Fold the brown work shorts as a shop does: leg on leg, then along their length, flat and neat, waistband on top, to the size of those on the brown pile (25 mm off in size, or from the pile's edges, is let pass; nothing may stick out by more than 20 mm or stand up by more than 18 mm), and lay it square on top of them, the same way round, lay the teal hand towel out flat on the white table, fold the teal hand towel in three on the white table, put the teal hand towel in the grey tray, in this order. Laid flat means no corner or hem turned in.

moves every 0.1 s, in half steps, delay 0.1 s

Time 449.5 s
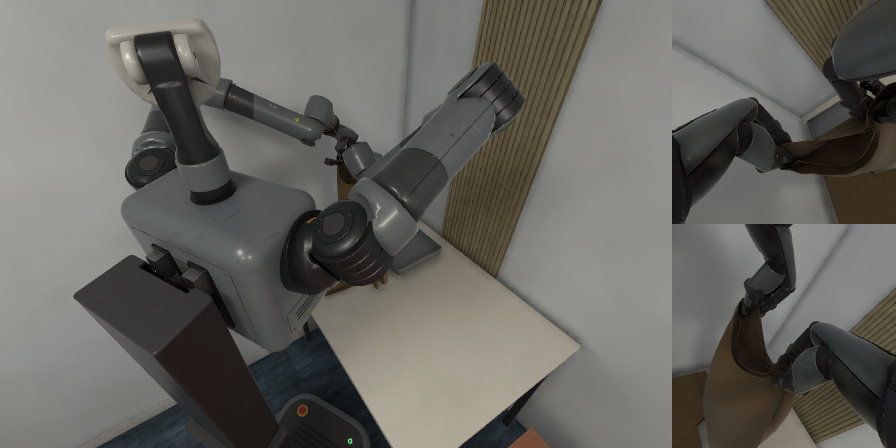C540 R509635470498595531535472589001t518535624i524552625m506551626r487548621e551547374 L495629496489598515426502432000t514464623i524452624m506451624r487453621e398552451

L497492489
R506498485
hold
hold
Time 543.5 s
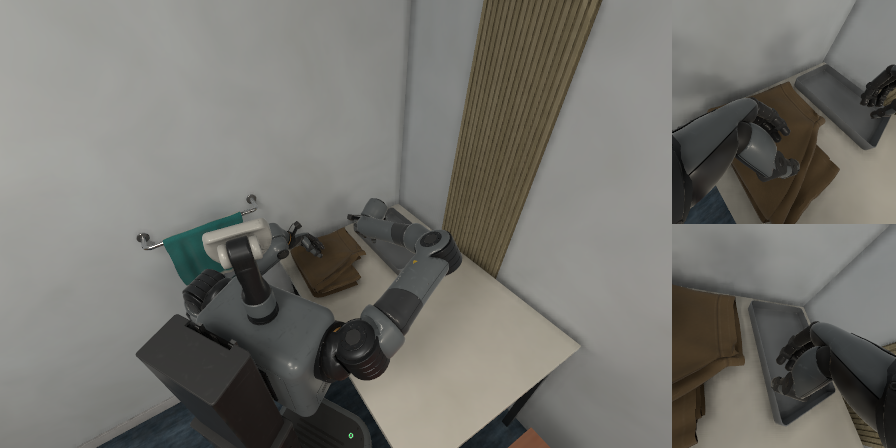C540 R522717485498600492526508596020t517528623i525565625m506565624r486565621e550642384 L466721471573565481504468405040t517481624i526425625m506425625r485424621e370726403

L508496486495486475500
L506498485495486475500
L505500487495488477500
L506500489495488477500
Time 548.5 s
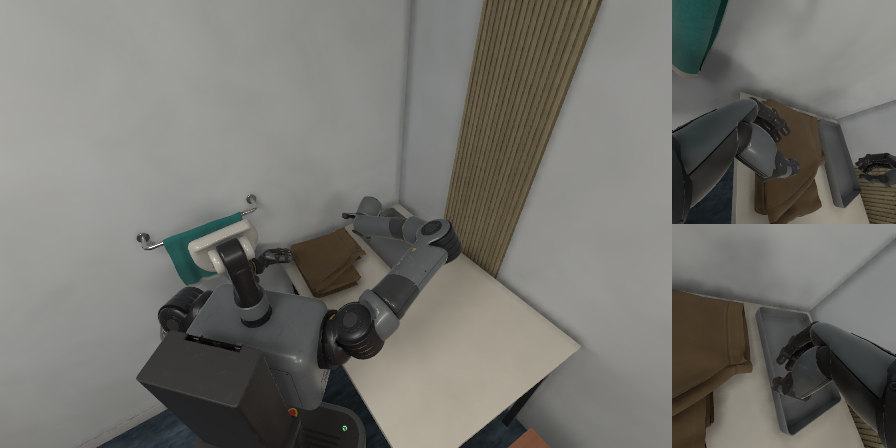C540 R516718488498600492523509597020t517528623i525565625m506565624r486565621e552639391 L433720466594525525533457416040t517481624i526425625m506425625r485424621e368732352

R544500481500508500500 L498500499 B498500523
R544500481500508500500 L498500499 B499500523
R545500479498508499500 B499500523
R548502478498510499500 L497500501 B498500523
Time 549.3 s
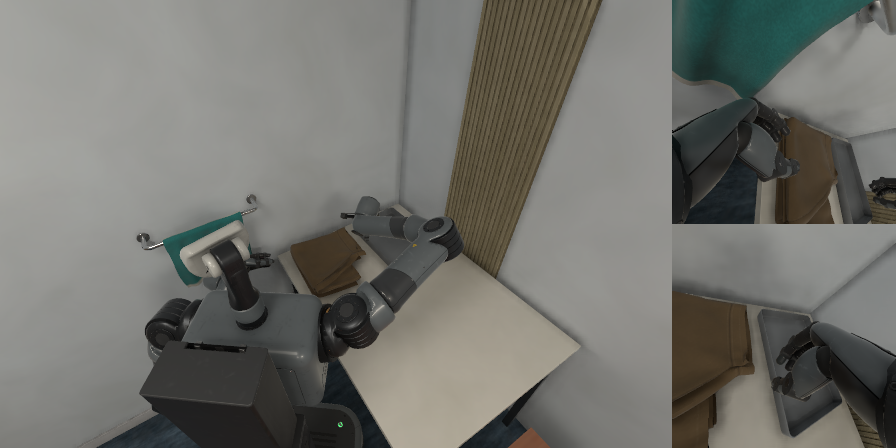C540 R515717489498600492521509597020t517528623i525565625m506565624r486565621e554639393 L414720462589525538545457422040t517481624i526425625m506425625r485424621e366732340

R550498479500510500500 B498500525
R551500478498510499500 B498500525
R551500478498510499500 B498500525
R551500478500510500500 B498500525
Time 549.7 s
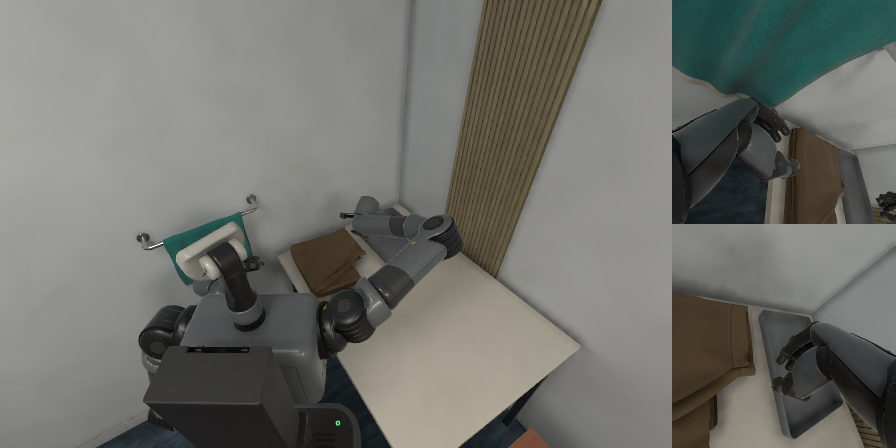C540 R514717489499600491521509597020t517528623i525565625m506565624r486565621e554639394 L404719458586525545551457426040t517481624i526425625m506425625r485424621e366732333

R551500478500510500500 B498500525
R554500477500510500500 B498500525
R553500479500510500500 L498500499 B498500526
R551500478500510500500e515492467 B498500525
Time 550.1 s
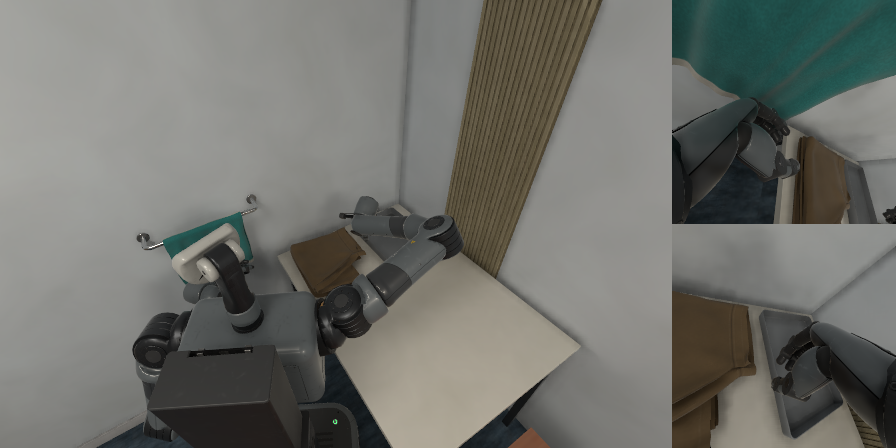C540 R514717489499600492521508597020t517528623i525565625m506565624r486565621e554639394 L395719454582525551557457430040t517481624i526425625m506425625r485424621e366732326

R551500478500508500500e515494467 B498500525
R553498479500510500500 B498500525
R551500478498510499500 B498500525
R551500478498510499500 L502500501 B498500525
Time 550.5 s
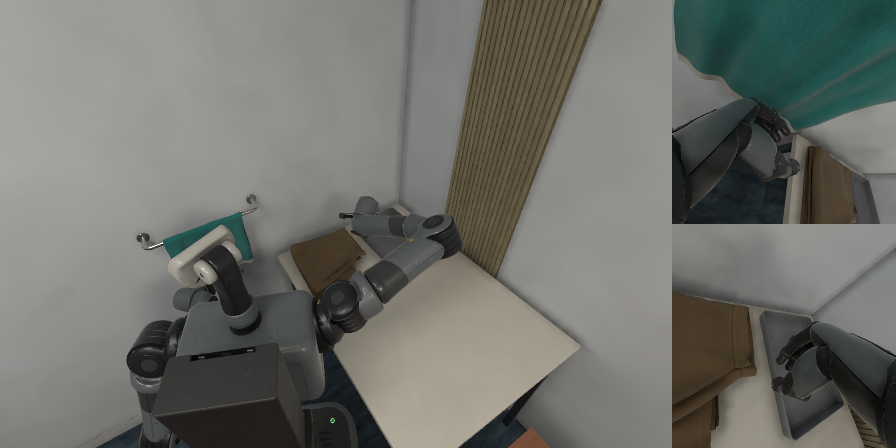C540 R513717489498600492521508597020t517528623i525565625m506565624r486565621e553638394 L386720449578525557562457435040t517481624i526425625m506425625r485424621e367732320

R553500479500510500500 B498500525
R553500479500510500500 B498500524
R551500478500510500500 B498500524
R551500478500508500500 L502500501 B499500524
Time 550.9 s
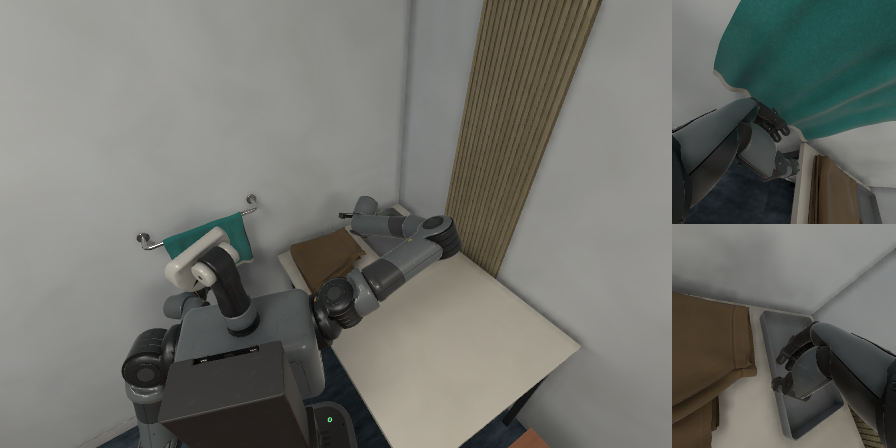C540 R513717489499600492521508597020t517528623i525565625m506565624r486565621e553639394 L377720444573525563567457439040t517481624i526425625m506425625r485424621e368732313

R548500478500508500500 B499500524
R547500480500510500500 L502500501 B498500523
R549500481500510500500 B498500522
R550498479500508500500 L503500499 B498500522
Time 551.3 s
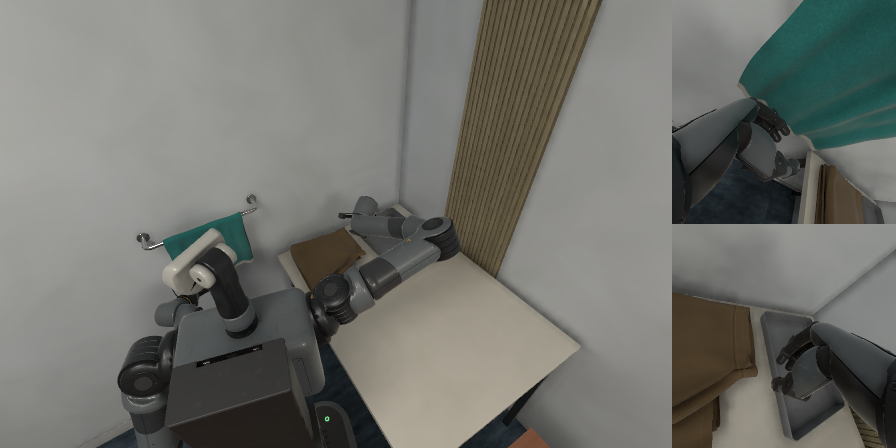C540 R513718489499600492521508597020t517528623i525565625m506565624r486565621e552640393 L370720439569525568571457444040t517481624i526425625m506425625r485424621e370732308

R547498480498508499500 L502500501500502500500 B498500521
R544500481498508499500 B498500521
R543500480500508500500 L501500503 B499500520
R543500480500508500500 L502500501 B499500520
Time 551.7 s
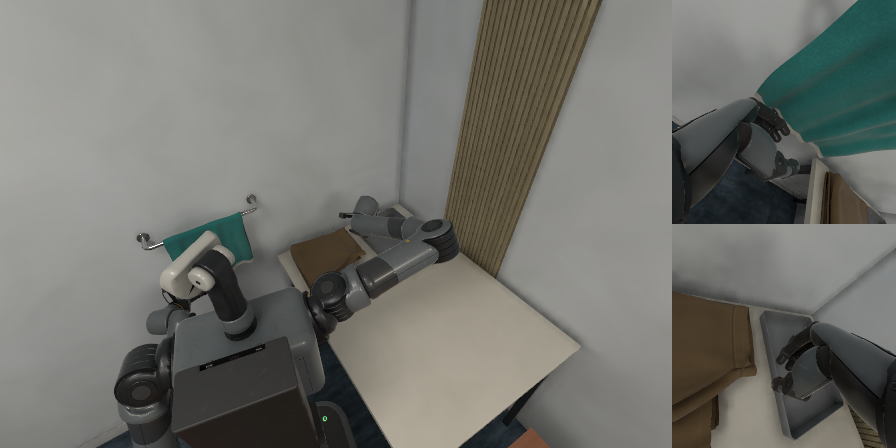C540 R513717489499600492521509597020t517528623i525565625m506565624r486565621e552641392 L364720433565525572574457448040t517481624i526425625m506425625r485424621e371732303

R544500483500508500500 B498500520
R541500483500508500500 L502500501 B498500519
R539500483500508500500 B499500518
R539500483498508499500 L502500501 B499500517
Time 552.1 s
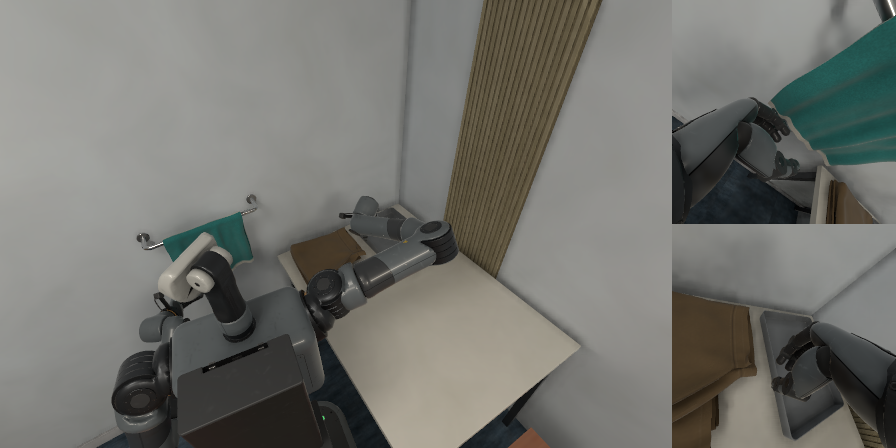C540 R514717489499600492521508597020t517528623i525565625m506565624r486565621e551641391 L359720428561525576577457453040t517481624i526425625m506425625r485424621e373732299

R538502484498508499500 L503500504 B499500517
R536500483500506500500 B498500516
R535500485500506500500e510510473 L502500501500502500500 B498500515
R533498486500506500500 L503500499 B499500514
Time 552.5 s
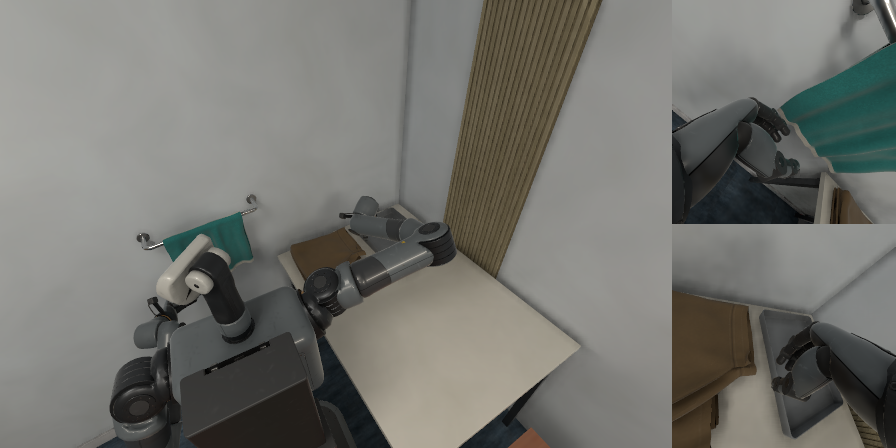C540 R514718488499600491521509597020t517528623i525565625m506565624r486565621e550642390 L354720424557525578579457457040t517481624i526425625m506425625r485424621e375732295

R532498488500506500500 L504500502 B499500514
R530502487500506500500 B499500513
R529500488500506500500 L501500503 B499500512
R527500488500506500500 L504498502 B499500511
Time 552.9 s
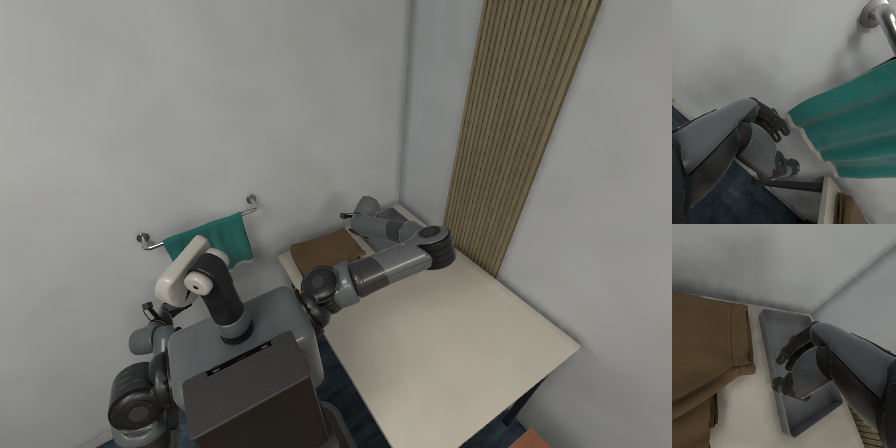C540 R515718488498600492522508597020t517528623i525565625m506565624r486565621e549643389 L351720420554525580580457459040t517481624i526425625m506425625r485424621e377732292

R525500488 L504500502500502500500 B499500510
R524500490500504500500 L503500504 B500500510
R521498491500504500500 L501500503 B500500509
R518500492500504500500 L501500503 B499500508
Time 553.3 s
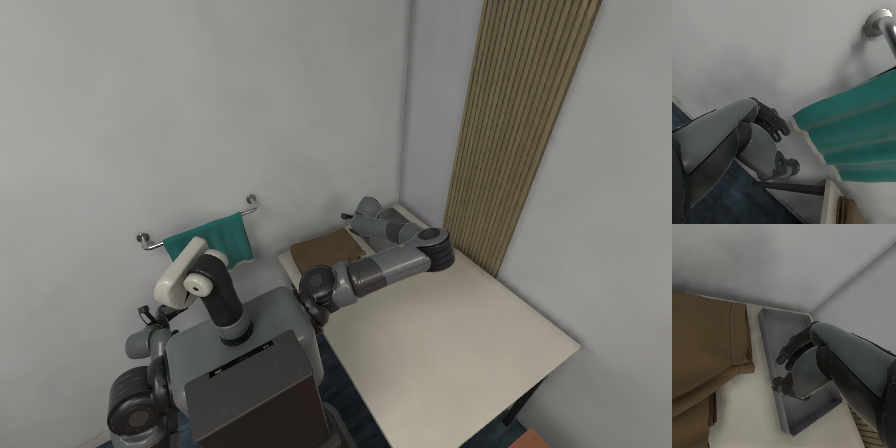C540 R516717488498600492522508597020t517528623i525565625m506565624r486565621e548643388 L349720418552525581581457461040t517481624i526425625m506425625r485424621e378732291

R518500492500504500500 L504498502 B499500506
R518500492500504500500 L504498502502502501500 B500500505
R515500492 L503500504 B500500505
R512500495498502499500 B499500505
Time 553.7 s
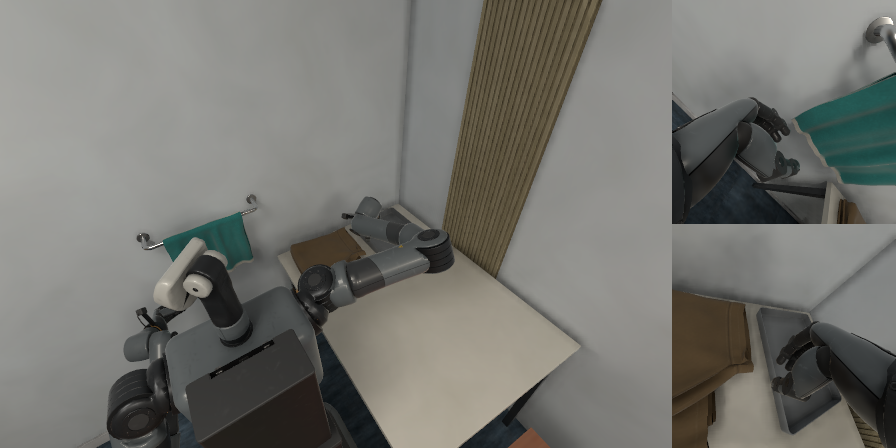C540 R517717487498600492523508597020t517528623i525565625m506565624r486565621e548643387 L348719416551525582582457462040t517481624i526425625m506425625r485424621e378732289

R509498496 L502500501
R509498496500502500500 L504498502 B500500502
R509500496 L504500505e490500501
R506502497 L503502504498502499500e488500500
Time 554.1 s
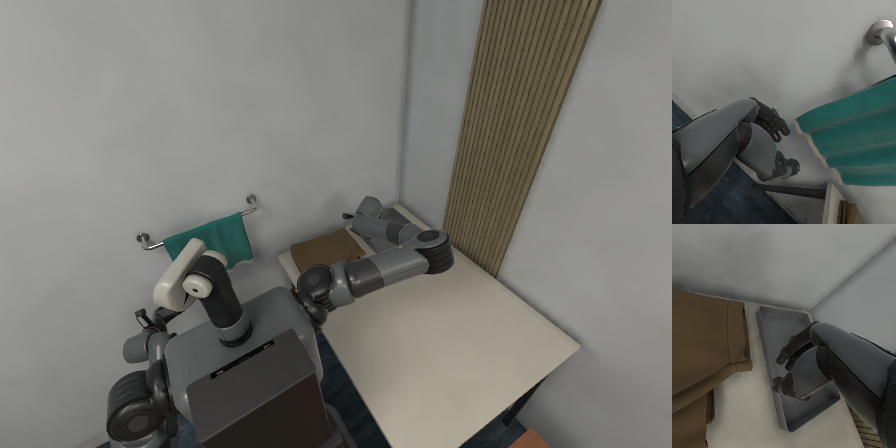C540 R517717487498600492523509597020t517528623i525565625m506565624r486565621e548644386 L348719416551525583582457462040t517481624i526425625m506425625r485424621e378732289

R504500497500502500500 L501500503
hold
R503500499
hold
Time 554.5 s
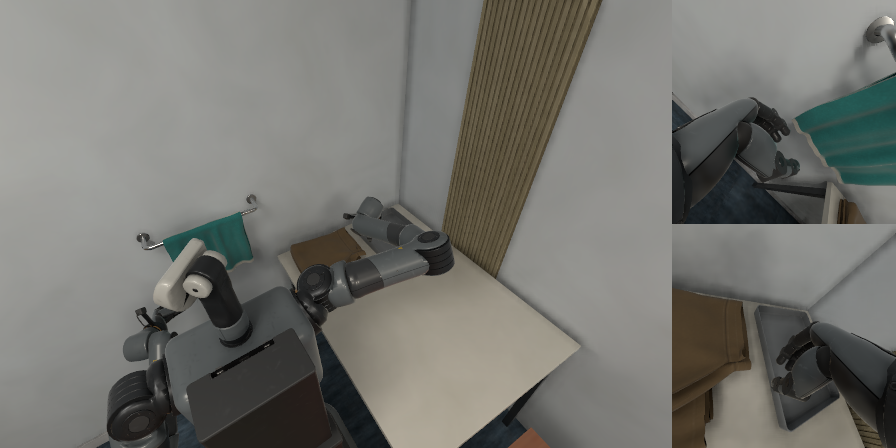C540 R518717487498600492524509597020t517528623i525565625m506565624r486565621e548644386 L348719416552525582582457462040t517481624i526425625m506425625r485424621e377732290

hold
hold
R495500509500504500500t500495500i500505500m500505500r500505500
R488500518497510501500t500489500i501511500m500511500r499511500
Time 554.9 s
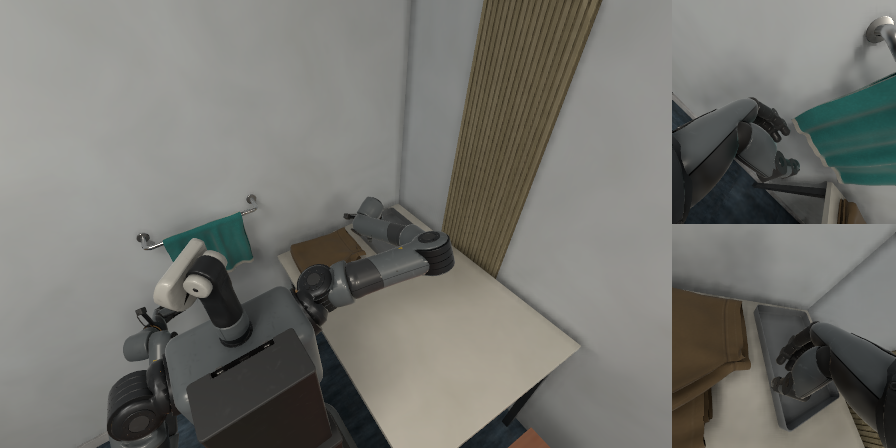C540 R518717487498600491525509596022t517527624i525566625m506566624r486567621e548644387 L348719416552525582582457462040t517481624i526425625m506425625r485424621e377732290

R484502525496514503500t500489500i501511500m500511500r499511500
R482502529496516503500
R482502529497516501500
R481504531497518501500
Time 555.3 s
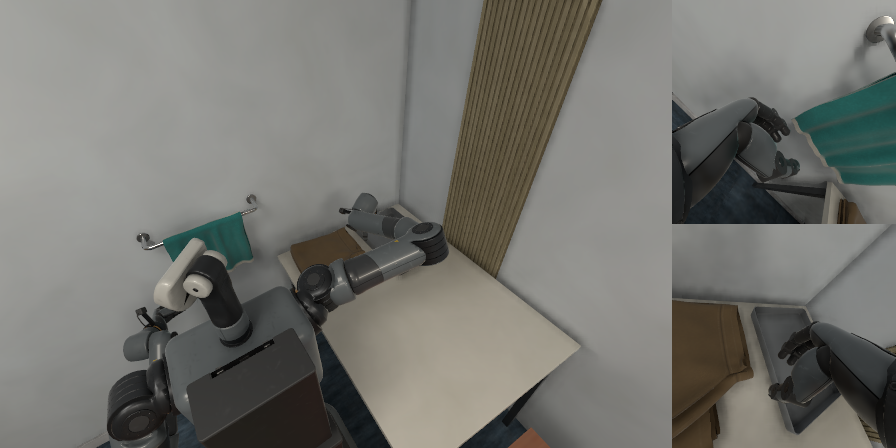C540 R514718493495599489536512593043t517517624i526577625m506577624r485577621e545642396 L348719416552525582582457462040t517481624i526425625m506425625r485424621e377732290

R480506532496520503500
R479508534496522503500
R479510534496522503500
R477512533494524503500
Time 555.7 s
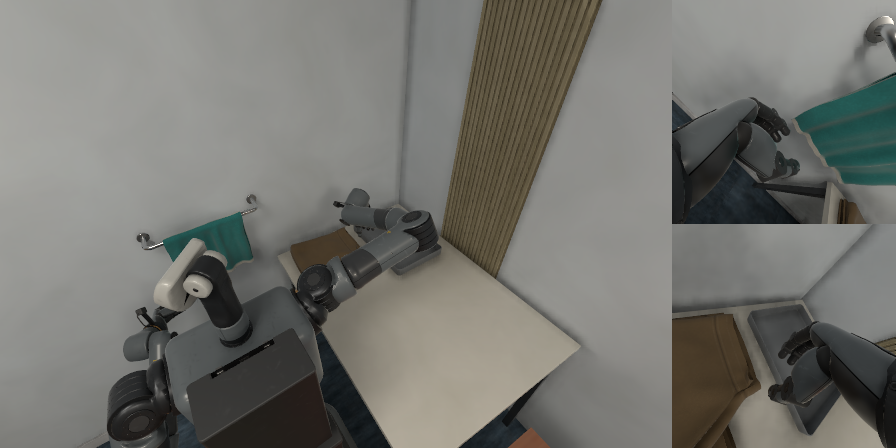C540 R510720500491599487550516585044t517517624i526577625m506577624r485577621e540641407 L348720416552525582582457462040t517481624i526425625m506425625r485424621e377732290

R478514531494524503500
R478516531496524503500
R482518529496524503500
R483520527496524503500
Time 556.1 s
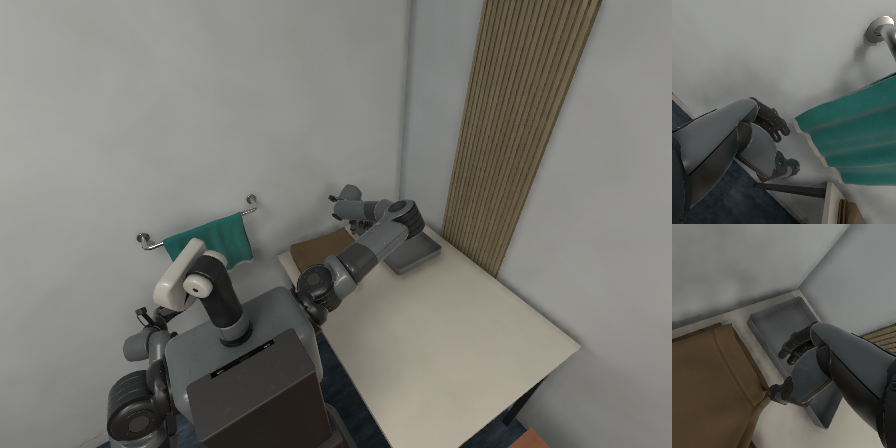C540 R505724507485598484564522574044t517517624i526577625m506577624r485577621e533641418 L348719416552525582582457462040t517481624i526425625m506425625r485424621e377732290

R484522525496524503500
R482524524496522503500
R481530522496518503500
R482538520498514504500e462502536
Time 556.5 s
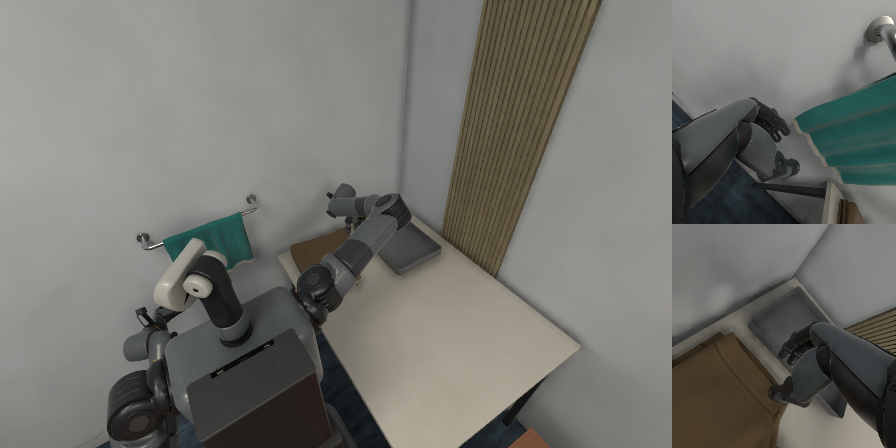C540 R501729512480597484575526561044t517517624i526577625m506577624r485577621e526642426 L348719416552525582582457462040t517481624i526425625m506425625r485424621e377732290

R486542517499512502500e464506533
R490540515499512502500
R493542508499510502500
R498538504499508502500
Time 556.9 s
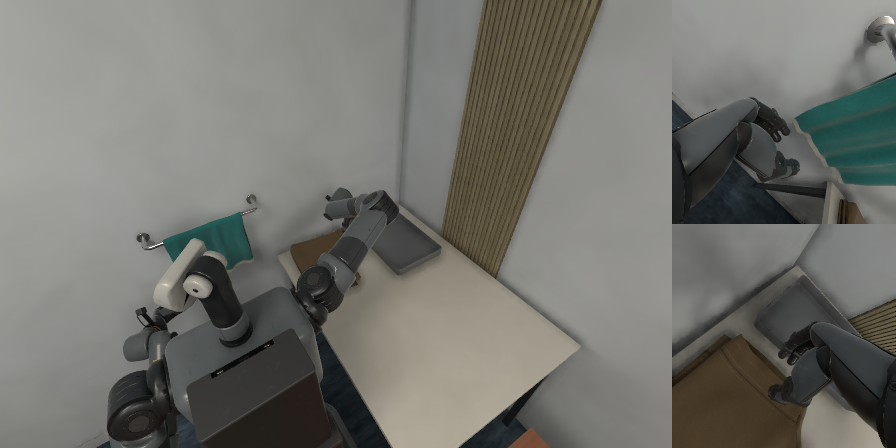C540 R498739515477596484579528554044t517517624i526577625m506577624r485577621e519644433 L348720416552525582582457462040t517481624i526425625m506425625r485424621e377733290

R500532500
R500530500
R500526500
R500522500
